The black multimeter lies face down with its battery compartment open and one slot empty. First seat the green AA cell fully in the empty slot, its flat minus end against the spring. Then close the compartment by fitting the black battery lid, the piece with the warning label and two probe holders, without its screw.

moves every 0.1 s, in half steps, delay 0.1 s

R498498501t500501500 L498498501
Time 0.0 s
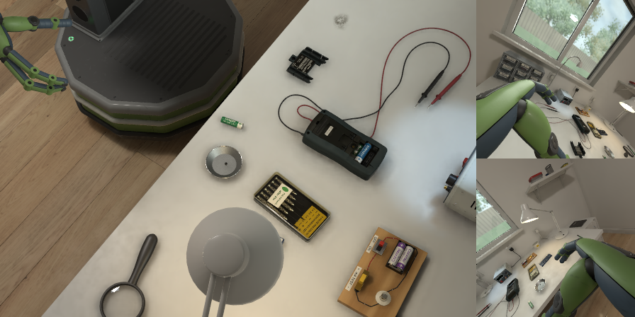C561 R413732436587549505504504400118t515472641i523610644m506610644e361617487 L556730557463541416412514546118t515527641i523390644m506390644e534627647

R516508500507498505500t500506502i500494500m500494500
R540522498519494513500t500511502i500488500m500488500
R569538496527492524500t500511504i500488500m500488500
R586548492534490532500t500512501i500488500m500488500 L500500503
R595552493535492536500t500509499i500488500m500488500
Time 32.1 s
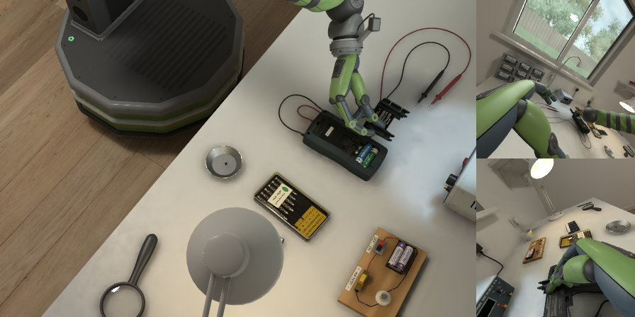C561 R562774422560559445429507430000t516531646i515559644m506534574e465693478 L556730557463541417412514546118t515527641i523390644m506390644e533627648

hold
R495498491m501500496
R486496467503502503500
R478496441502506506500
R471500423504508507500
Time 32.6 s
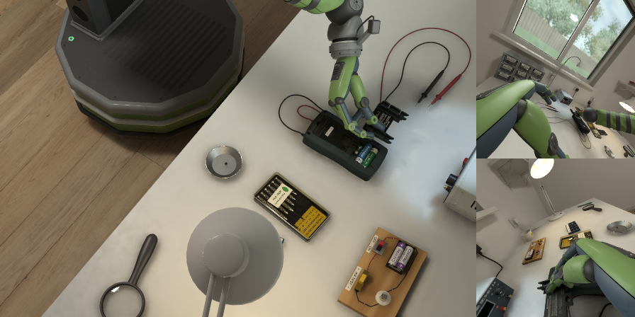C561 R560774418558560445428506431000t516531646i515559644m507533573e465694477 L556730557463541416412514546118t515527641i523390644m506390644e533627648

R471506423504508507500
R473510435
R479512452
hold
hold
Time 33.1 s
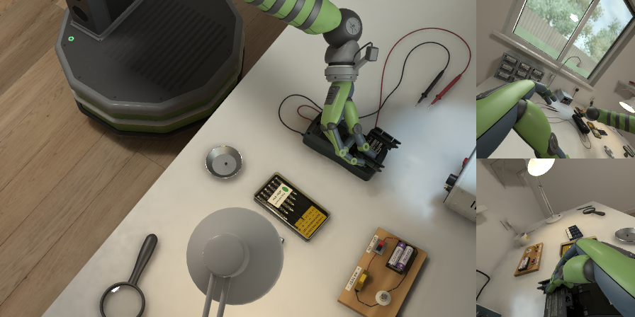C561 R555777405554563444426505433000t516531646i515559644m507533573e463698475 L556730557463541416412514546118t515527641i523390644m506390644e533627648

hold
hold
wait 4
R489504506
R483510511
R480516511502500499500
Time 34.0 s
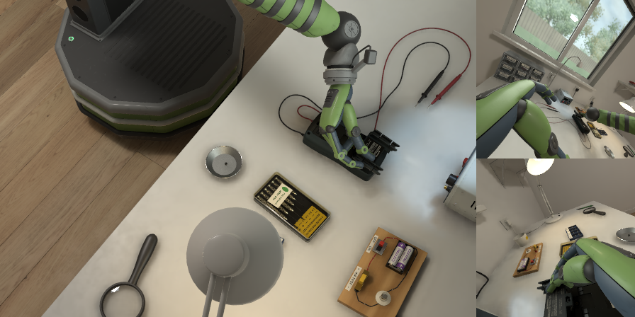C561 R554778405554563444426505433000t516531646i515559644m507533573e462697475 L556730557463541416412514546118t515527641i523390644m506390644e533627648

R488516507
R494514502
R497510503
R500506500
R502502499
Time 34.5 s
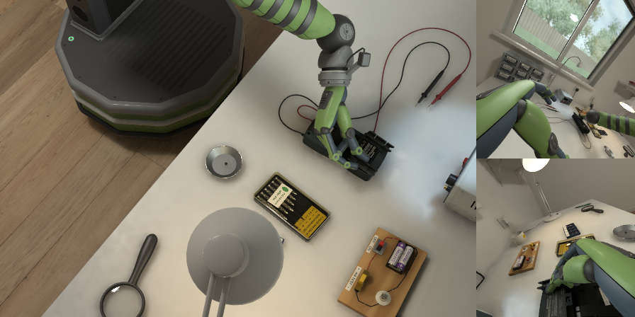C561 R553781406555563445426506433000t516531646i515559644m507533573e462698474 L556730557463541416412514546118t515527641i523390644m506390644e533627648

R503500497
R503498497
R502498499499500498500
R498498501497500497500
R497500503495500494500t500506500i501492498m500501497
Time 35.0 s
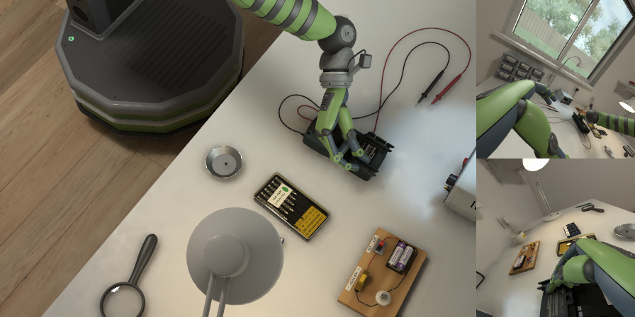C561 R554781406555562444426506433000t516531646i515559644m507533573e462699475 L556730557463541417412514546118t515527641i523390644m506390644e533627648

R494502502494500492500t500507500i501491497
R494504502492500491500t500505500i501492498m500501496
R494504502494500489500i501493498
hold
Rm500501498
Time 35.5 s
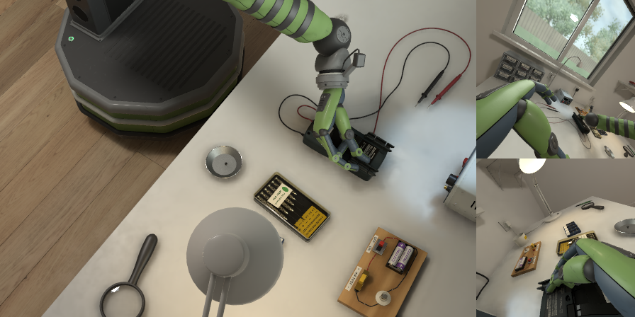C561 R553781406559556442426508433000t517531646i515559644m506534571e462700474 L556730557463541416412514546118t515527641i523390644m506390644e533627648

R498500501499500498500
hold
hold
hold
R497500500t500503500i500496499m500500499
Rt499500500i500499500m500500499
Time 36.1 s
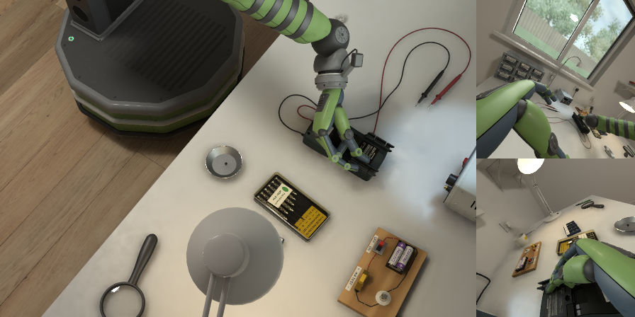C561 R553782406559555441426508433001t517531646i515559644m506534570e462700474 L556730557463541416412514546118t515527641i523390644m506390644e533627648

Rt500499500i500501500m500500499
R497498500t500498500i500502500m500500499
R496496501t500498500i500502499m501500500
R494494502501498502500t499497501i500503500m501500500
R493494504501496502500t498486501i500507500m500500503
R493492504503496503500t498482500i500510500m500498504
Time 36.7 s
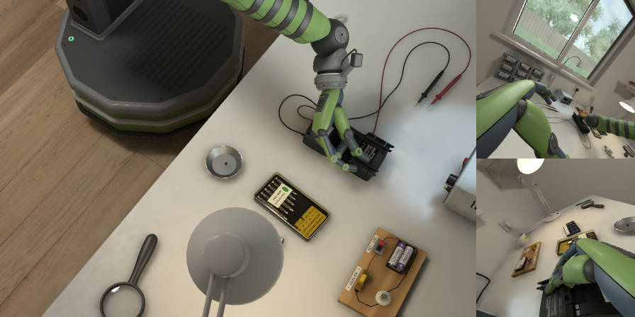C561 R553781406559556442427508432005t518528647i515563644m507534571e461699474 L556730557463541416412514546118t515527641i523390644m506390644e533627648

R493494504503496503500t498486499i500506499m500498505
R493492504i500501500m501499504
R493494504501496502500i500499500
R493492504501496502500t498499500m500500503
Rm500500503
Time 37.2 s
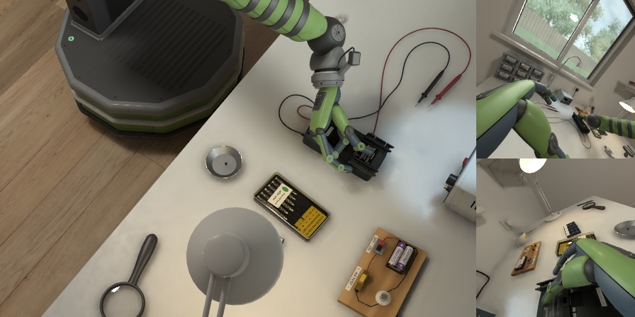C561 R552781407560558444428507431023t517513646i515570644m507531575e459696472 L556730557463541416412514546118t515527641i523390644m506390644e533627648

hold
hold
hold
R496506501m501501503
R496516501
R493528504
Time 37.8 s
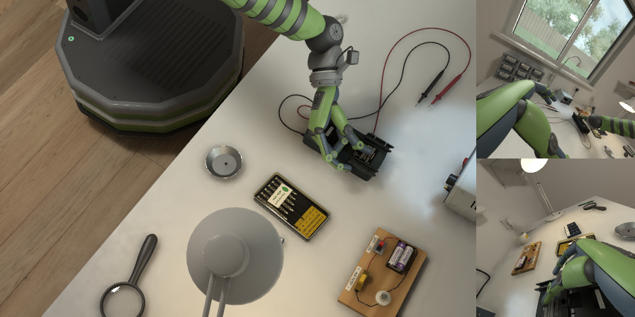C561 R551781407560558445429507430023t517513647i515570644m507531577e459696471 L556730557463541416412514546118t515527641i523390644m506390644e533627648

R494536505
R491542508t498500499m500501503
R491548508501498502500t494500500
R492546506t492501500m500501502
Rt487501500
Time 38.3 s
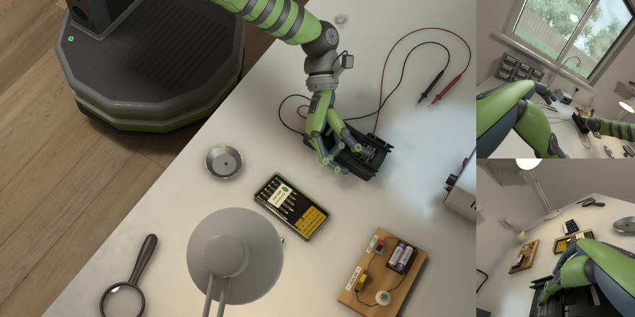C561 R550784408562557445429509430025t525511646i515570644m507532578e459698471 L556729558463541416412514546118t515527641i523390644m506390644e534627647

Rt485502500
Rt484502500m499502503
Rt482502499
Rt481503499m499502504
R494546505t480503499
R492556506t478503499m500502505
R491560508m500503506
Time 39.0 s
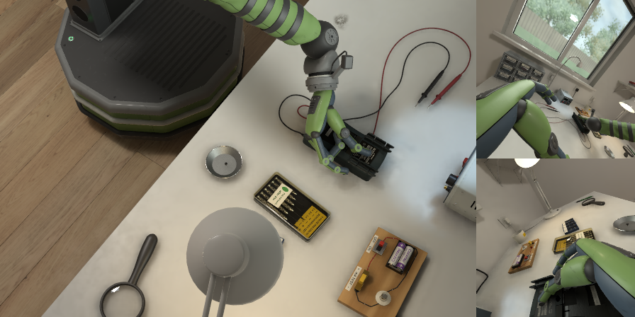C561 R551784408562556445429510430025t524511646i515570644m506532578e459699471 L556730558463541416412514546118t515527641i523390644m506390644e534628647

R491562508
R492548506t481502499
R498526504m500503507
R501504502
R504484499m500503507
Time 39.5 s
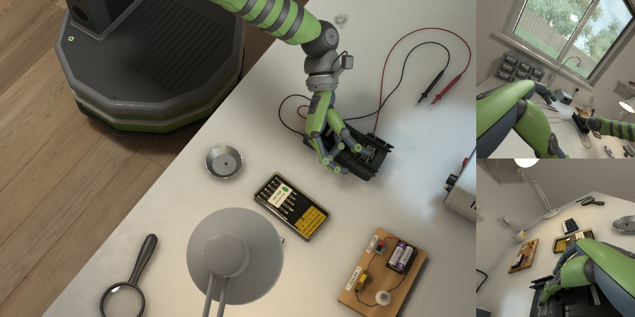C561 R551784407561558446429510430026t522511646i515570644m507534583e459698471 L556730558463541416412514546118t515527641i523390644m506390644e534628647

R506476495t481502499
R506484492t483502499m500500499
R505492491m500498496
R502498493t491501499
Rt493501499m501498496
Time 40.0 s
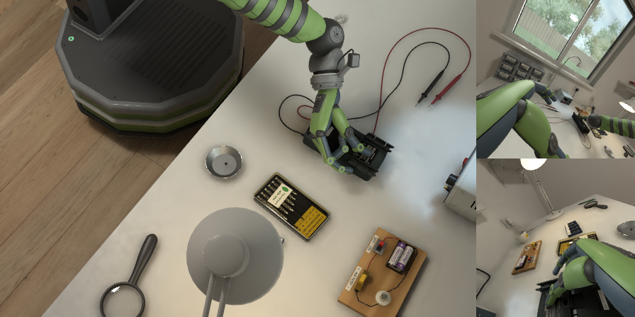C561 R552781406560559446429508430025t509512646i515570644m506535585e459696472 L556729557463541416412514546118t515527641i523390644m506390644e533627648

Rt495501499m501499497
Rt496502499
Rt497502500
Rt501503500i500497500m501498497
Rt504505501i500495500
Ri500495500
Rt502505500i500494500
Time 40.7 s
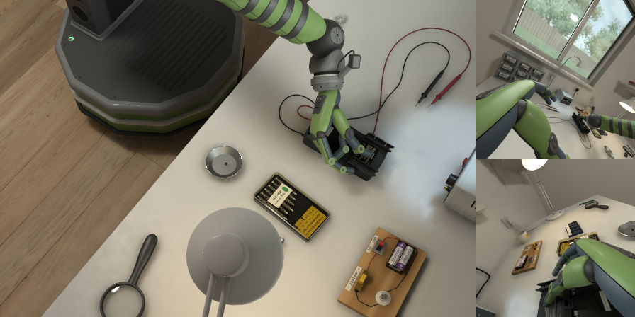C561 R552781405560559446429507430020t515515647i515565644m506535584e459697472 L556730557463541416412514546118t515527641i523390644m506390644e533627648

Ri499495500
Rt500504500i500494500m500499498
Rt500505500i500494500
Rt499505499i500494499
Rt499505499i500494499
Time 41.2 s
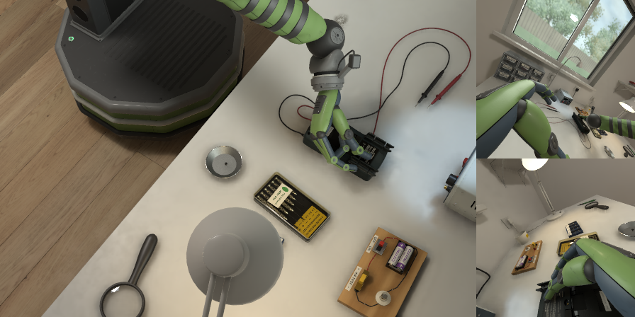C561 R552781405560559446429507430010t516521647i515557644m506534582e459697472 L556730557463541416412514546118t515527641i523390644m506390644e533627648

Rt499505499i500497500
Rt499505499i499500500m500499500
Rt499500499i500499499
Rt499503500i501493498m500499499
Rt499507500i501488496m500500496
Rt499511500i501486495
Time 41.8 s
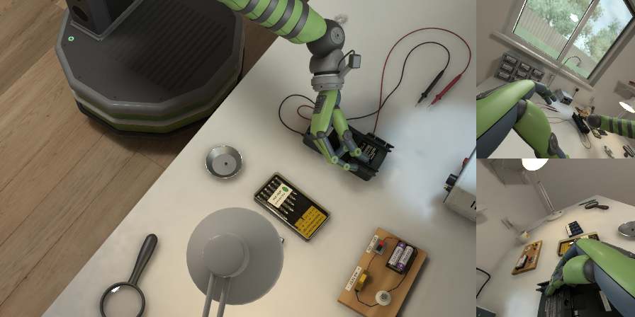C561 R552781405560559446429507430003t516527646i515555644m506534582e459697472 L556730557463541416412514546118t515527641i523390644m506390644e533627648

Rt499512500i501488495m501500496
Rt500513500i502487495m501500496
hold
Rm500500496
Rt499511499i501487495m500500496
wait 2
R498496501
R498492501m500500496
R498490501
R498488501
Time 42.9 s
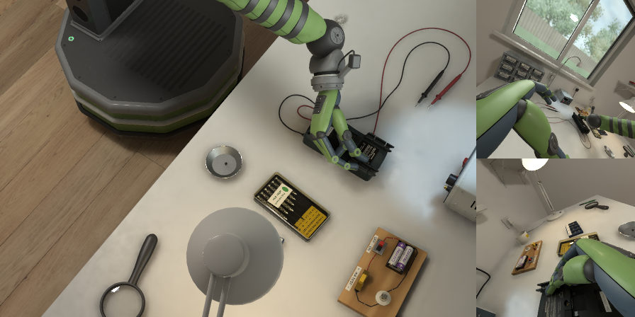C561 R552781405560559446429507429002t516528646i515554644m506535577e459696472 L556730557463541417412514546118t515527641i523390644m506390644e533627648

hold
hold
hold
hold
R497502500t500506500i501494498m500500498
R497506500t501500500i500500501m500500499
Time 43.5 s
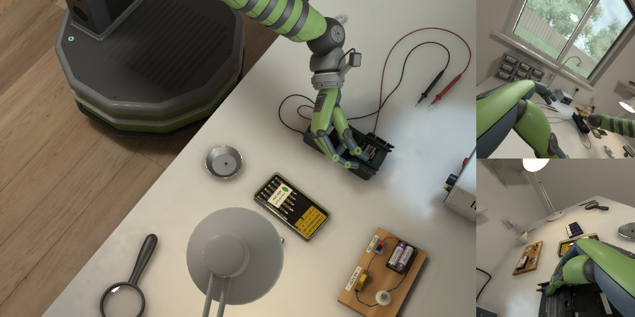C561 R552780406560559446429507429002t515528646i515554644m506535577e459696472 L556730557463541416412514546118t515527641i523390644m506390644e533627648

R497508500t500499500i500501500m500500499
Rt500498500i500501499m500500499
Rt499497500i500501499
R498496501t499496500i500502499
R497476503t499490500i500508500m500499501
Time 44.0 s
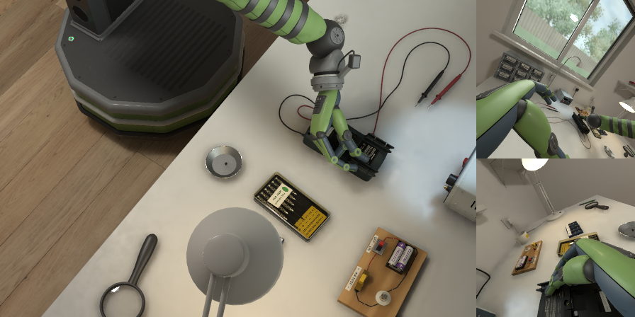C561 R552781405560559446429507430005t516526647i515557644m506535577e459697472 L556730557463541417412514546118t515527641i523390644m506390644e533627648

R491452502t499486500i500513500m500499502e486468486
R475424505t499488500i500512500
R458408506i500506500m501500502
R438402509
R423408514
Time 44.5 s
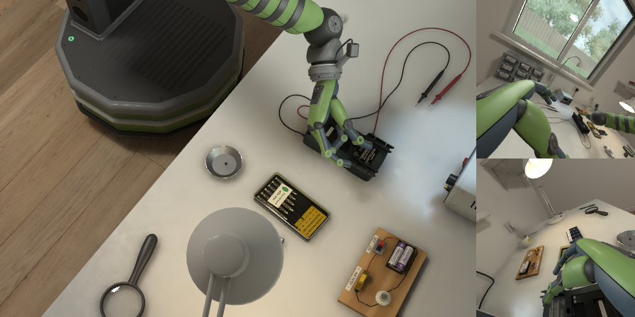C561 R548769406560558446429507430025t516512647i515571644m506533580e453683467 L556730557463541416412514546118t515527641i523390644m506390644e534627648

R416424514m500500501
R418440513
R430456513
R444468510
R465480508
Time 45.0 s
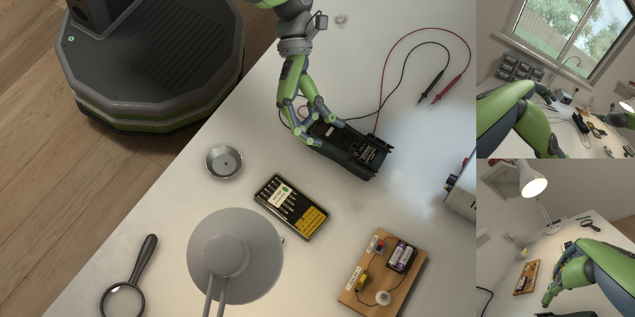C561 R533755409560558446430507429025t517512647i515571644m506533580e440666462 L556730557463541416412514546118t515527641i523390644m506390644e534627648

hold
hold
hold
hold
hold
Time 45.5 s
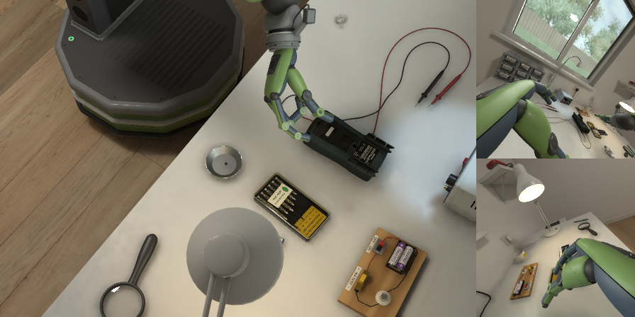C561 R529754409560559446429507430025t517512647i515571644m506533580e439664462 L556730557463541417412514546118t515527641i523390644m506390644e534627647

hold
hold
hold
hold
hold
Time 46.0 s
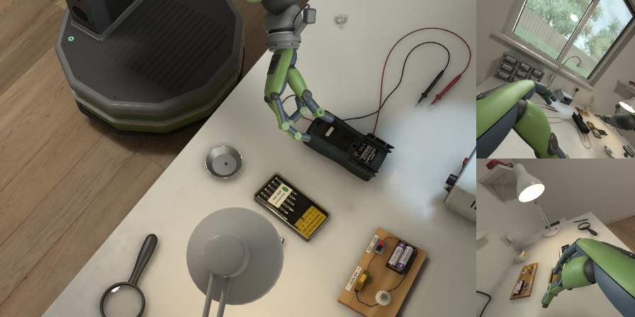C561 R530754409560559446429507430025t517512647i515571644m506533580e439664462 L556730557463541417412514546118t515527641i523390644m506390644e534627647

done
